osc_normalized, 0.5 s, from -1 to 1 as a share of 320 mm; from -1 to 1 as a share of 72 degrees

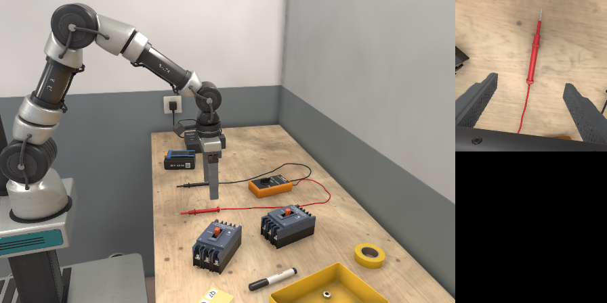R 490 -54 93, 2 0 -100, 9 100 1, 98. Camera 258 -973 617, 27 88 -40, 96 -29 0

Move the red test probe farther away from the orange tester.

[0.000, -0.001, -0.017, 0.000, 0.000, 0.000, -0.53]
